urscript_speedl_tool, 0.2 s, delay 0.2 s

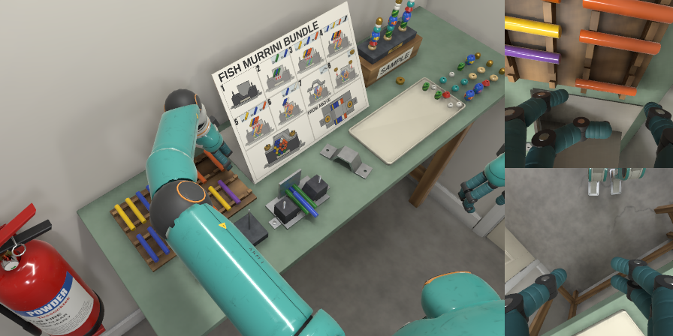R 471 767 449, 0 100 0, -99 0 -11, 50, tips 0 -34 146, 12 33 147, -12 33 147. L -82 875 644, 25 95 19, -71 5 71, 64, tips 0 73 146, 12 -31 146, -12 15 123. Base. Camera 933, 0 82 57, 100 0 0

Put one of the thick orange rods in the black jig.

speedl(in_tool([0.000, 0.000, 0.000, 0.00, 0.00, 0.00]), a=5) # right
rq_move(154) # right
set_thumb([0.000, 0.000, 0.000]) # right
set_index([0.000, 0.000, 0.000]) # right
set_middle([0.000, 0.000, 0.000]) # right
speedl(in_tool([0.016, 0.001, 0.027, 0.01, 0.00, 0.01]), a=5) # left
rq_move(123) # left
set_thumb([0.000, -0.013, 0.004]) # left
set_index([0.000, 0.000, 0.000]) # left
set_middle([0.000, 0.000, 0.000]) # left
set_base([0.000, 0.000, 0.00])
